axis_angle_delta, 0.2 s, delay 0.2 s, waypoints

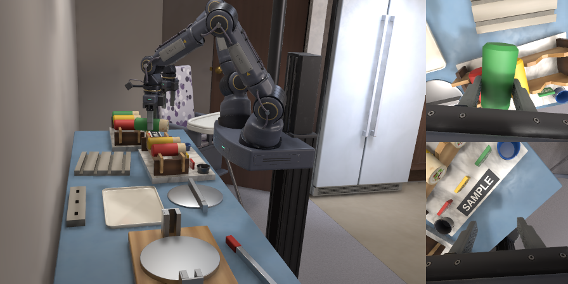R 322 -403 171, 0 0 -100, -68 -74 0, 65. L 459 30 187, 0 1 -100, -33 -94 -1, 47. Base. Camera 668 1553 590, -27 -92 -29, -96 27 6

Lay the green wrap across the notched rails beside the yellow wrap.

right position: 0.0 0.0 0.0
left position: -4.0 -9.7 -1.7; rotation: -0.02 -0.01 1.00 17.2; gripper: 4.5
base: 0.0 -0.1 0.0
